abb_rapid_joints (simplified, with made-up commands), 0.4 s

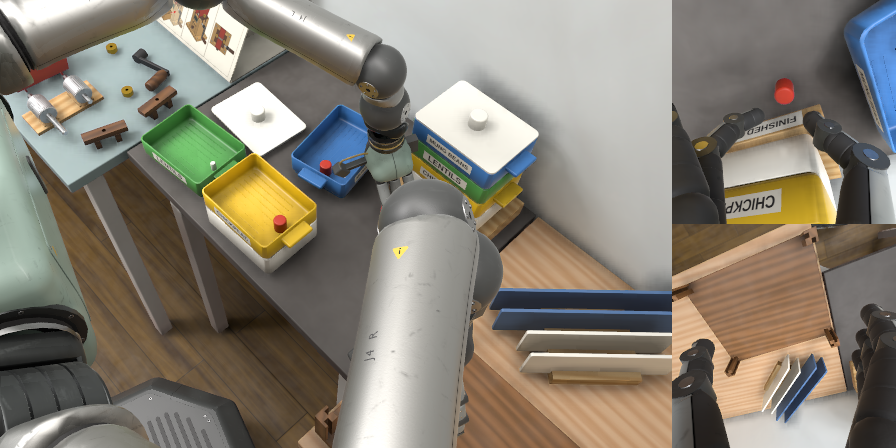R joints 143 50 -132 121 -76 28 62, 448 -292 302, 0 0 -100, 0 100 0, 126, tips 0 -75 145, 23 74 147, 0 74 147, -23 74 147. L joints 93 12 -114 68 -64 6 48, 647 81 73, 12 -2 -99, 18 98 0, 35, tips 0 27 145, 23 -99 132, 0 -26 147, -23 -100 131. Torso joints 806. Base. Camera 217 -479 1028, 27 47 -84, 88 -47 2
T_ROB_R: MoveAbsJ [143.1,50.0,-131.6,121.0,-75.9,28.0,62.4], v10, fine, tool0;
T_ROB_R: g_MoveTo 126.1;
T_ROB_R: Set_thumb [0.0,-75.3,145.1];
T_ROB_R: Set_index [23.0,73.6,146.7];
T_ROB_R: Set_middle [0.0,73.6,146.7];
T_ROB_R: Set_ring [-23.0,73.6,146.7];
T_ROB_L: MoveAbsJ [93.0,11.8,-114.4,68.3,-63.8,5.8,48.3], v10, fine, tool0;
T_ROB_L: g_MoveTo 34.7;
T_ROB_L: Set_thumb [0.0,26.8,145.1];
T_ROB_L: Set_index [23.0,-99.3,132.0];
T_ROB_L: Set_middle [0.0,-25.6,147.0];
T_ROB_L: Set_ring [-23.0,-100.2,131.3];
Set_torso [806.2];
Set_base [0.0,0.0,0.0];

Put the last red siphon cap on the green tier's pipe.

T_ROB_L: MoveAbsJ [88.9,10.4,-115.6,64.7,-60.9,4.2,46.8], v100, fine, tool0;
T_ROB_L: g_MoveTo 24.4;
T_ROB_L: Set_thumb [0.0,21.7,145.1];
T_ROB_L: Set_index [23.0,-102.3,129.1];
T_ROB_L: Set_middle [0.0,-19.6,147.0];
T_ROB_L: Set_ring [-23.0,-102.7,128.9];
Set_base [0.0,-0.1,0.0];
